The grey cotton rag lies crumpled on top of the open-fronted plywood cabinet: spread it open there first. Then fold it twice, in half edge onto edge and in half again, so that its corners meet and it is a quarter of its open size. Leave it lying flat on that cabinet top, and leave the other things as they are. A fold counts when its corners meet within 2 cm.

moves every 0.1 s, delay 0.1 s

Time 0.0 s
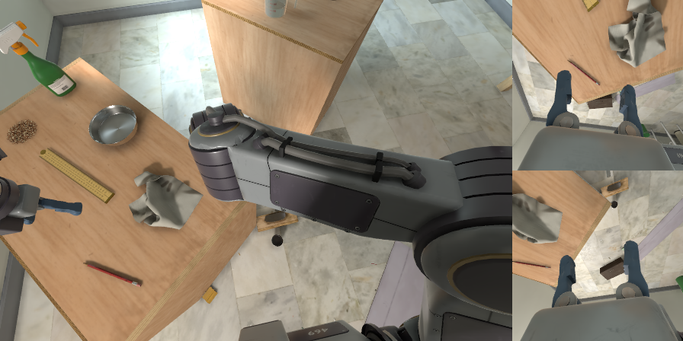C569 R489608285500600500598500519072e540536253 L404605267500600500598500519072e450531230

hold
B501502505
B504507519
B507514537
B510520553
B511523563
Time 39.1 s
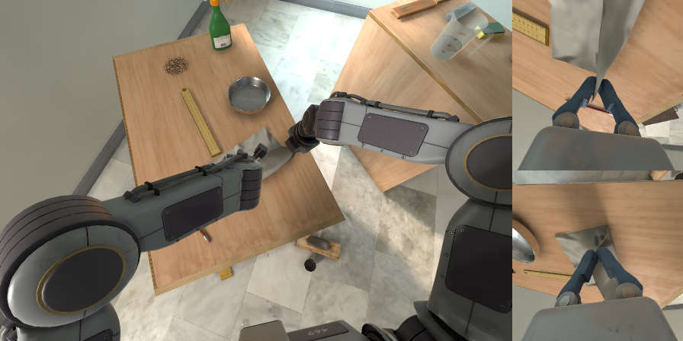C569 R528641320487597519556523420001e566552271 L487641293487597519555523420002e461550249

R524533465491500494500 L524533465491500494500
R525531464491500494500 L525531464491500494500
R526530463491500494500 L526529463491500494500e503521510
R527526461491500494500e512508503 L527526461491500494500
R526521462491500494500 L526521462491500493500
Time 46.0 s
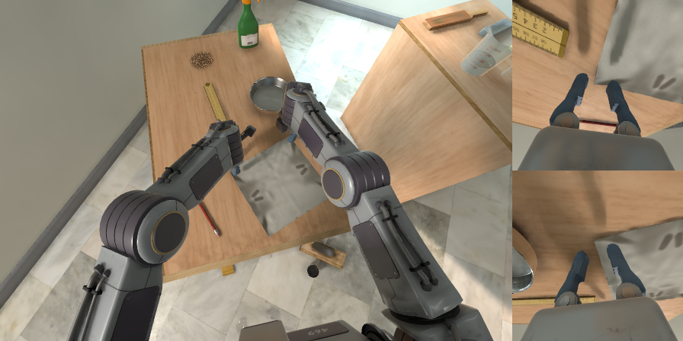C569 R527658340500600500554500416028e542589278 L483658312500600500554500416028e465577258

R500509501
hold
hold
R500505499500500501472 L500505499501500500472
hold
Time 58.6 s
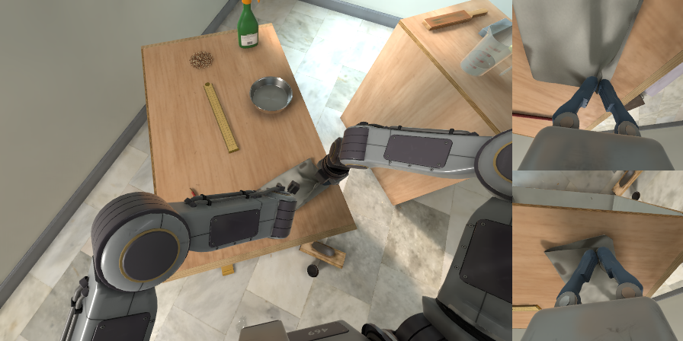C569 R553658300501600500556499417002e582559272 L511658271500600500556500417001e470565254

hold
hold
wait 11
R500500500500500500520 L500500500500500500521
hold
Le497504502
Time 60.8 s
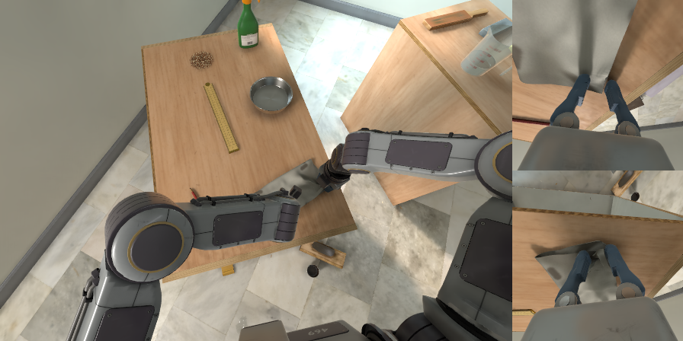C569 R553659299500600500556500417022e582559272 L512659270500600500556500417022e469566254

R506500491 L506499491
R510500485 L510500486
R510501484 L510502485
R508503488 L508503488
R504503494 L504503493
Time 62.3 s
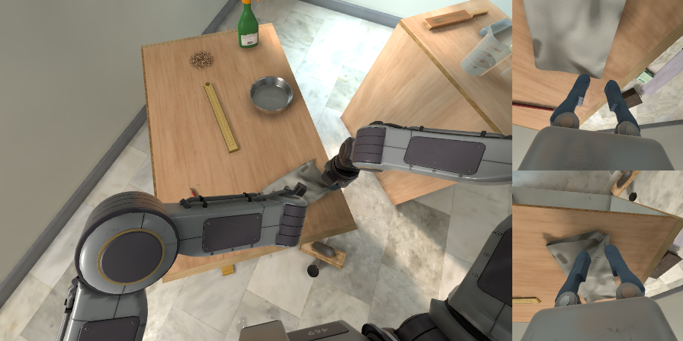C569 R554649297500600500556500417022e584553267 L513649268500600500556500417022e467560253

R498505510501495501517
R496510519501491501500
R494514526502487502500
R494516526502487501500
R496518518502491501500
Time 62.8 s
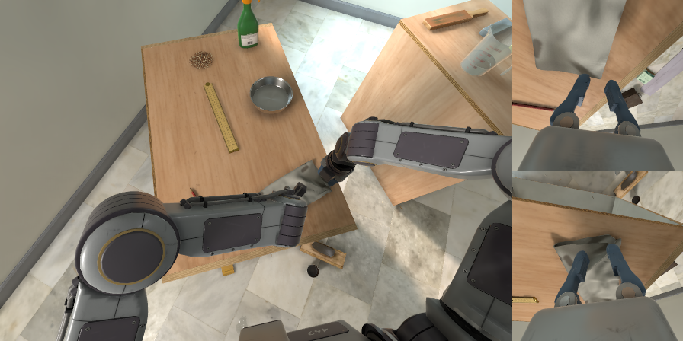C569 R553653304499600501565502424035e581556271 L513649268500600500556500417022e468561253

R498519510
R499518504
R500515501
R500510500
hold
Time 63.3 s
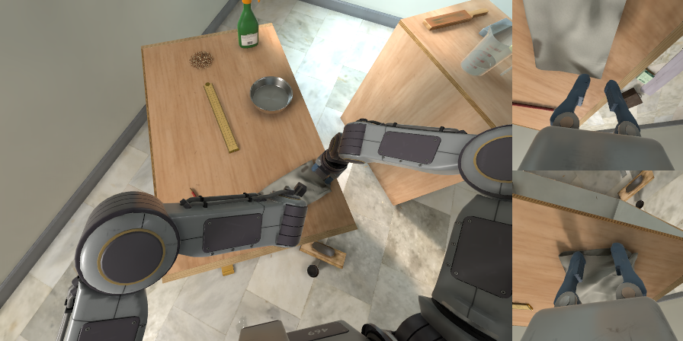C569 R552660307498600502568502427039e579560273 L513649268500600500556500417022e468560253

hold
hold
R500503500500500500517
hold
R500504500
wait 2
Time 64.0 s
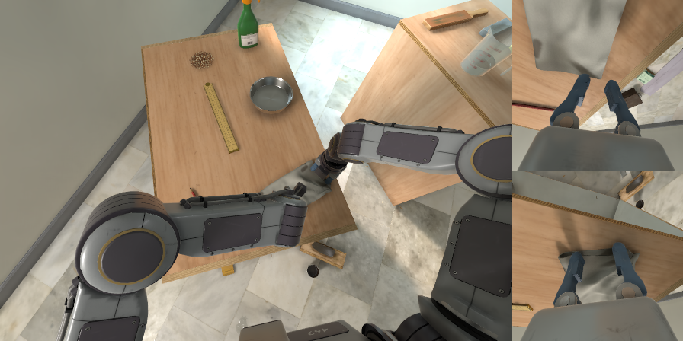C569 R552660307499600502568502427046e578561274 L513649269500600500556500417022e468561253

hold
hold
R501503498
hold
hold
R501504498500500501516
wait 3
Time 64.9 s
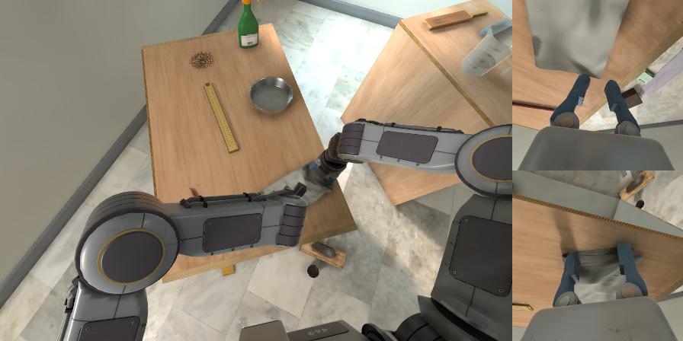C569 R552660307498600502568502427059e578561274 L513649269500600500556500417022e468561253

hold
hold
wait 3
R501497498
R501490497
R502481494500500500500
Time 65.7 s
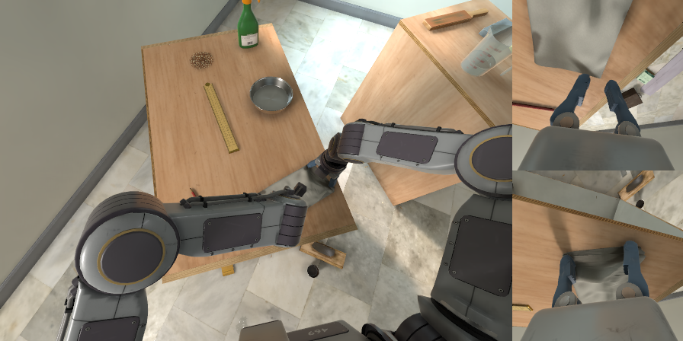C569 R552660307498600501568502427072e578561274 L513649268500600500556500417022e468561253

R503473490500500499500
R505469484499500498500
R506470481
R504478485498500499500
R502488492
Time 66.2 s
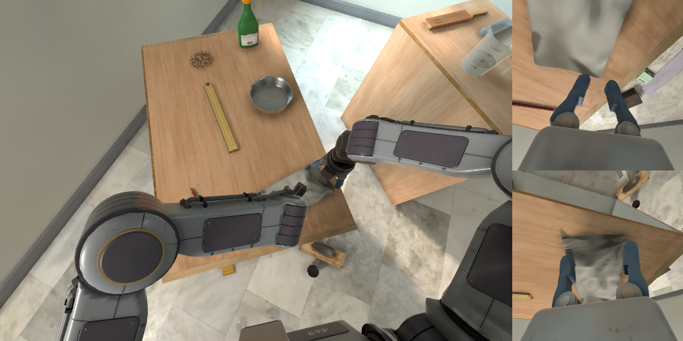C569 R553650303500600501568501427072e582553269 L513649268500600500556500417022e468560253

hold
hold
hold
hold
L499500500 B500500499
R498500501500499500500 L499500500500499500500 B500500498
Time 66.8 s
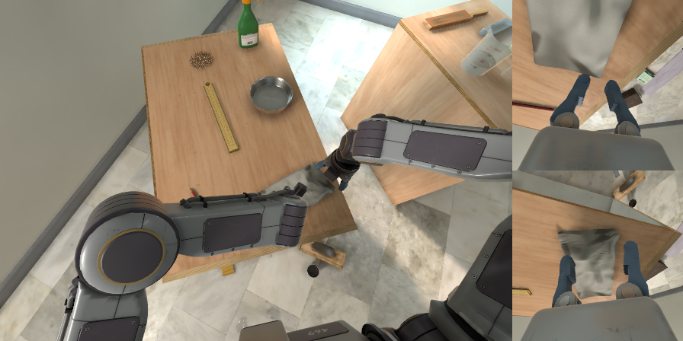C569 R554647301500600500568500427072e583551267 L513649268500600500556500417022e468560253

R497500501 L498500500 B500500496
R495500502 L497500500 B500500495
R494500503500498500500 L496500500500498500500 B500500494
R493500503 L495500501 B500500492
R492500504500498500500 L494500501500497500500 B500500490
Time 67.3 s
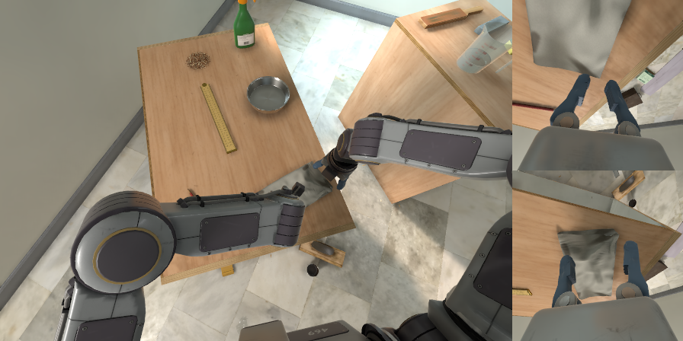C569 R552647301500600500569500428072e581551268 L512649268500600500557500418022e467560253

R491500504500497500500 L493500500500497500500 B500500489
R489500504500497500500 L492500500500497500500 B500500488
R487500504500496500500 L491500500500497500500 B500500487
R486500505500496500500 L491500500500497500500 B500500485
R485500505500496500500 L490500500500496500500 B500500484
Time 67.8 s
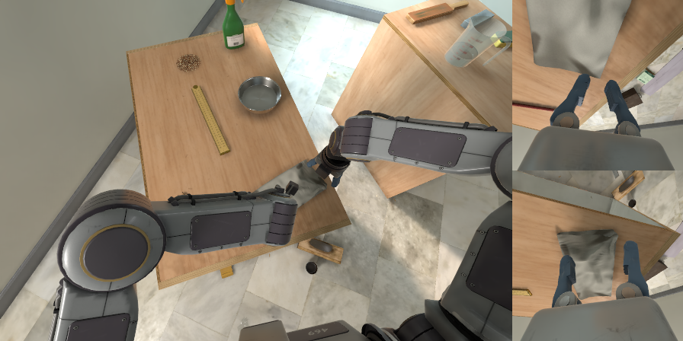C569 R548647303500600500572500431072e578552269 L509649269500600500561500420022e464560253

R484500506500496500500 L489500500500496500500 B500500483
R483500506500496500500 L489500500500495500500 B500500482
R482500506501495500500 L488500499500495500500 B500500480
R481500506501495500500 L487500499500495500500 B500500479
R480500505500495500500 L486500499500495500500 B500500479
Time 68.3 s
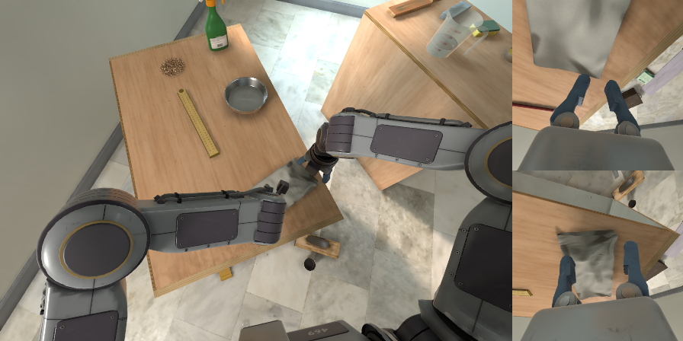C569 R540647306500600500577500436072e571553271 L504649268500600500566500425022e459559254

R478500505500495500500 L486500499500494500500e486502502 B500500478
R477500505500494500500 L485500499500494500500 B500500477
R477500505500494500500 L486501498500494500500 B500500476
R477500505500494500500 L485500498500494500500 B500500476
R476500505500494500500 L484500497500494500500 B500500476
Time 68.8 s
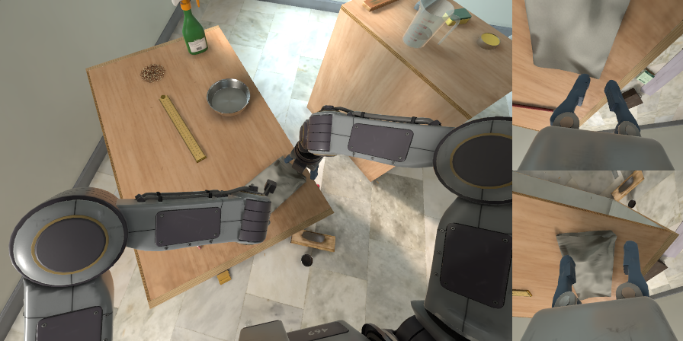C569 R532647307500600500581500442072e564554273 L498649268500600500572500430022e453559254

R475500504500494500500 L484500497500494500500 B500500475
R475500504500493500500 L484500497500494500500 B500500475
R474500504500493501500 L484500497500494500500 B500500474
R474500503500493501500 L484500497500493500500 B500500474
R474500502500494500500 L484500496500493500500 B500500474
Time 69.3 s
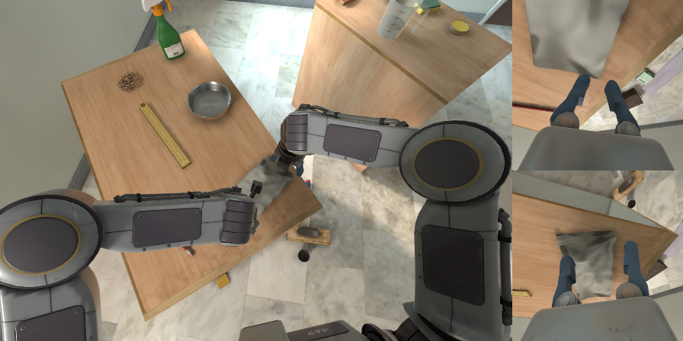C569 R521647309500600500587500451072e554556273 L491649267500600501578500437022e447559254

R474500501500494500500 L484500495499493500500 B500500475
R474500502500494500500 L484500495499494500500 B500500475
R474500502500494500500 L484500495500494500500 B500500475
R475500501500493500500 L485500495500494500500 B500500475
R475500500500493500500 L485500495500494501500 B500500475
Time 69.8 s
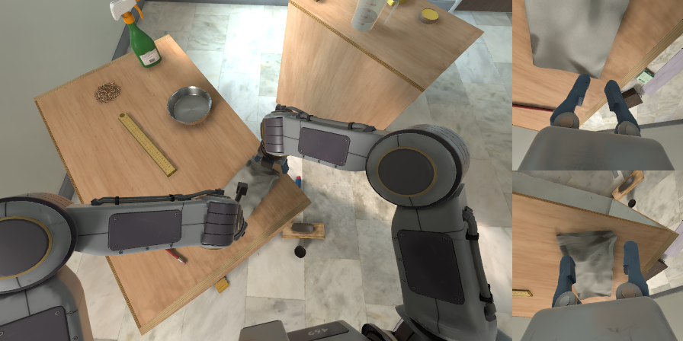C569 R511647310500600500591500458072e546558273 L485649265501600500583500444022e441558252

R476500499501494500500 L485500494500494501500 B500500475
R476500499501494500500 L486500495500494500500 B500500476
R477501499500494500500 L486500494500494500500 B500500477
R477500499500494501500 L487500494500494500500 B500500478
R478500498500495501500 L487500494500494500500 B500500479
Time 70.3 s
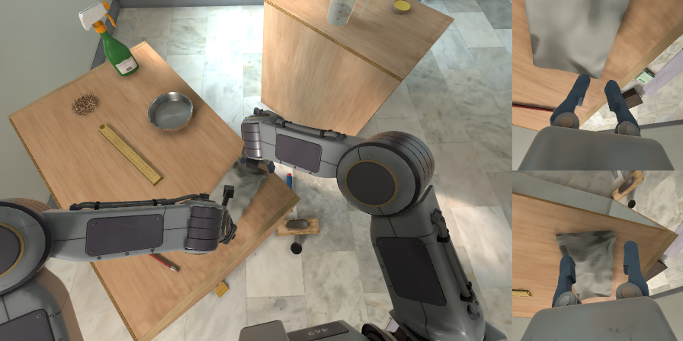C569 R500647310500600500594500467072e537561271 L479649262500600500588500452022e435558251

R479500498500495500500 L488500495500495500500 B500500480
R480500497500495500500 L488500494500495500500e487503497 B500500480
R481500498500495500500 L489500495500495500500 B500500481
R482500498500495500500 L490500494500496500500 B500500482
R484500498500496500500 L491500495500496500500 B500500484
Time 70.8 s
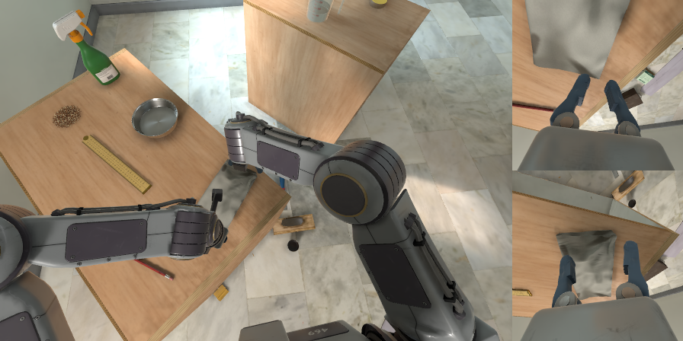C569 R493647309500600500596500473072e532563270 L474649260500600500591500459022e431558249

R484500497500496500500 L491500495499496500500 B500500485
R486500497500497500500 L492500496500496500500 B500500486
R487500498500497500500 L493500496500497500500 B500500487
R489500498500497500500 L494500496500497500500 B500500489
R490500498500497500500 L494500496 B500500490
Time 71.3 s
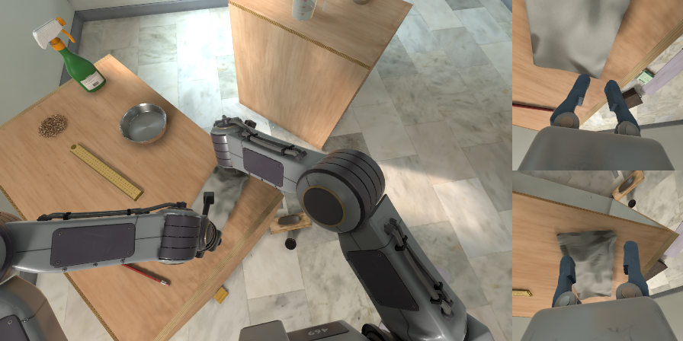C569 R487647308500600500598500478072e527566268 L471649258500600500593500463022e427558248

R491500498 L495500497500498500500 B500500492
R493500498500498500500 L496500498500498500500 B500500493
R494500498 L497500498 B500500494
R495500499 L497500498 B500500496
B500500498
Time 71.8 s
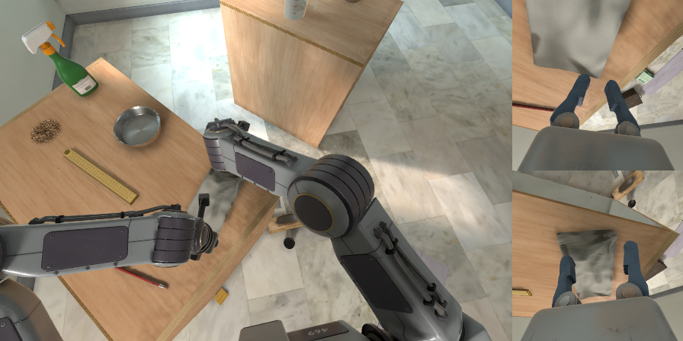C569 R483647307500600500598500481072e524567266 L469649257500600500594500466022e425558247

hold
hold
hold
R496501486502489502460 L494500502500513500509
R492501472504479505500 L488500504500526500500
R488502460506470507500 L483500505500536500500
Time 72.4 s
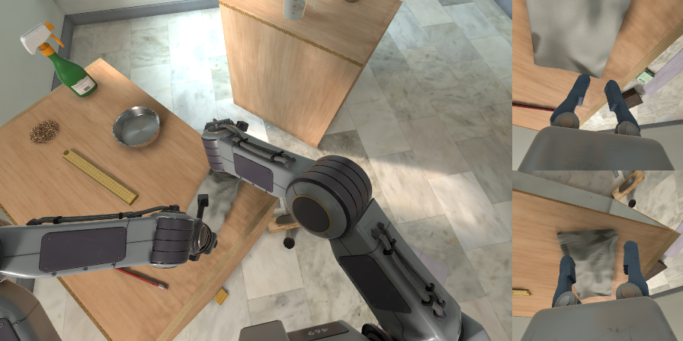C569 R483647306500600500599500483072e524567266 L468649257500600500593500464022e425558247

R487501457506467507500 L482500505500540500500
R486501456507467507500 L482500505500541500500
R486502456506467507500 L482500506500541501500e489500493
R487502456507467507500e505486495 L481500506500541501500e489499492
R487502456508467506500e504490496 L481500506500540501500
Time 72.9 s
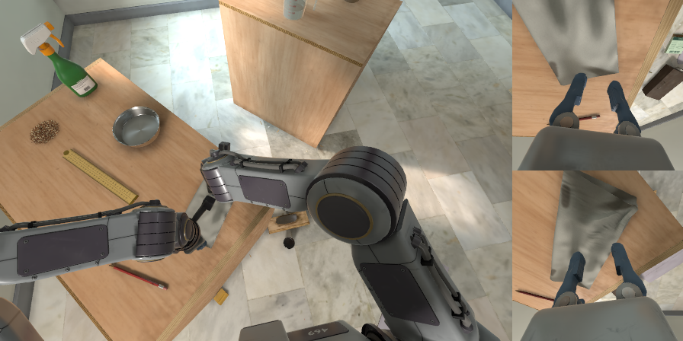C569 R477648289489599507596509528035e528556264 L461649259501600500561500420031e420556243

R487502456509467506500e502493497 L481500506500540500500
R487502456511467505500e498495495 L481500506500541500500
R487502456511468505500e496498496 L482500506500541500500
R487502456512468504500e495502498 L482500505501541500500
R487502456512468504500e495507501 L482500505501541500500
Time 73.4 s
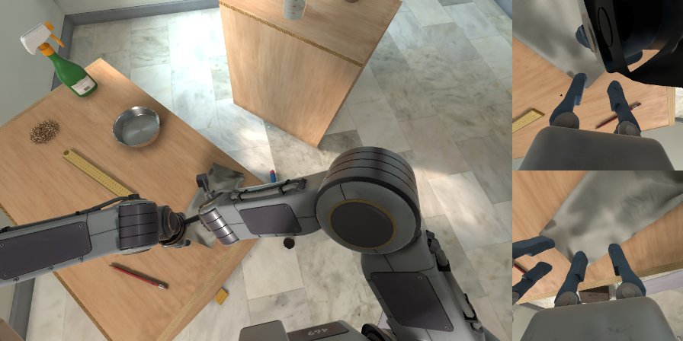C569 R472649271476596512571509570032e528553262 L453649262500600500507500400031e416556240

R487502459512470504500e494510502 L482500505501539500500
R491501471508478504500e496508502 L487500504500528500500
R495500484e498504501
Re500501501
R500500499500499500500
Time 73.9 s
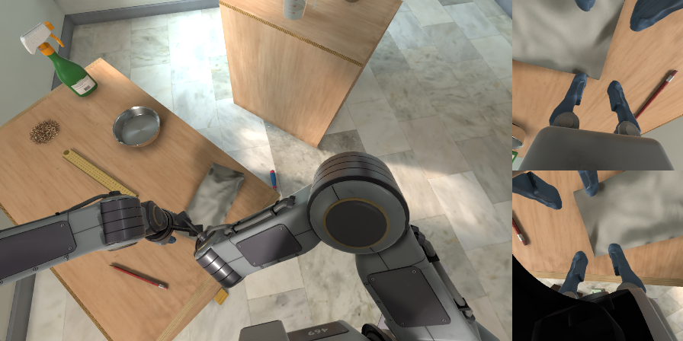C569 R468649257466593515541500591032e526556262 L447649263501600500461500408031e413555237

R500500500
hold
R499508499e498509504 L501508499
R498522498500499500500e495525510 L501522497500499500500
R497531497e494537515 L501531497
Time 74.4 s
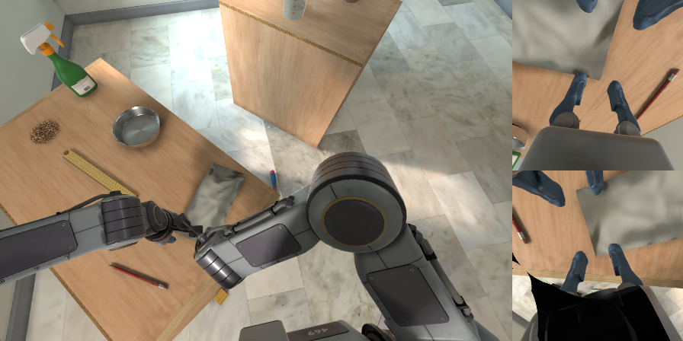C569 R467650256466593515540500592032e526556262 L447651263500600500460500408031e413555237

R498532497e496539515 L501532497
R499524498e498530511 L501524499
Re499519506
hold
L500505499
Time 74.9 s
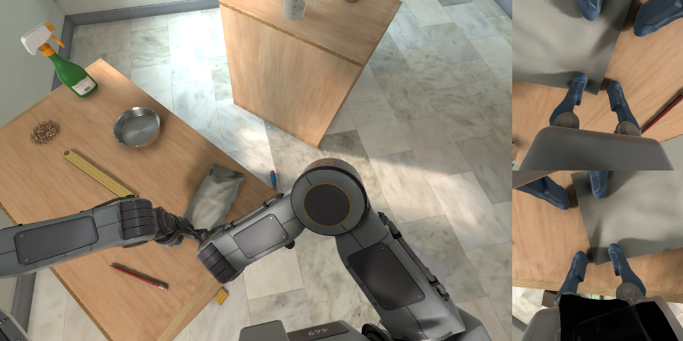C569 R467659256466593515539500592031e525569267 L448660263501600500461500408031e414562242

hold
hold
R501505499499500500469 L500505499499499501469
hold
hold
hold
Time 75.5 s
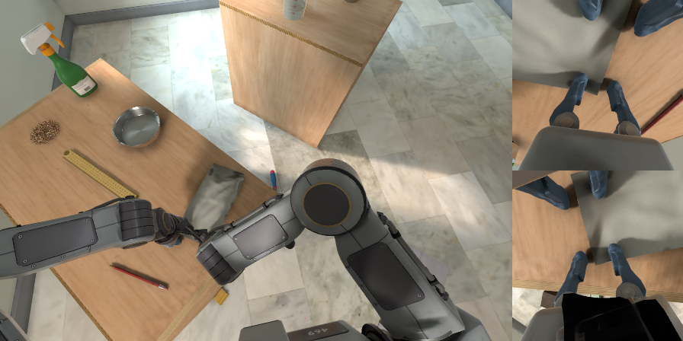C569 R467659256466593516539499592031e524569267 L448660263501600501461501408029e414562242

hold
hold
hold
hold
hold
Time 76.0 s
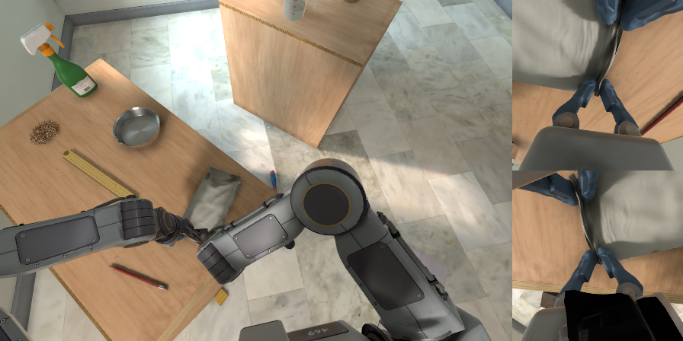C569 R467660256466593516539499592003e524569267 L448660263500600501462501408002e414562242

hold
hold
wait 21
R504488506 L504488506
R508473515 L507472515
R511460526 L512460526
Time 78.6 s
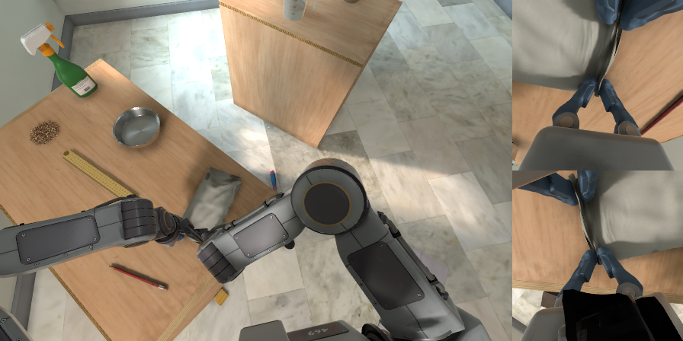C569 R467658257466593515539500592002e527567268 L448659264500600500462500408002e415560242

R514457533 L514456533
R514461536 L515461537
R516467539 L517466539
R518477543 L518477543
R519488547 L520488546
